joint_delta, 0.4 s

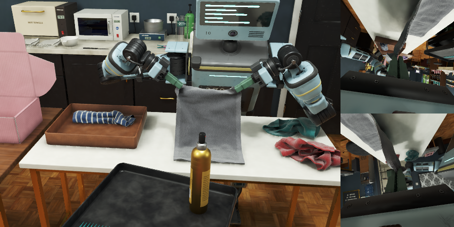R joints 121 62 -54 106 131 -79 -39, 478 -205 1034, 2 80 -60, -100 1 -2, 4. L joints 106 21 -32 107 96 -91 -11, 483 17 1031, 0 -80 -60, 100 1 0, 3. Torso joints 262. Base. Camera 1670 -120 1477, -90 -9 -43, -10 99 1

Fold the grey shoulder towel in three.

R460575496615502550507501 L449526490611488512554501 T503 B500500500
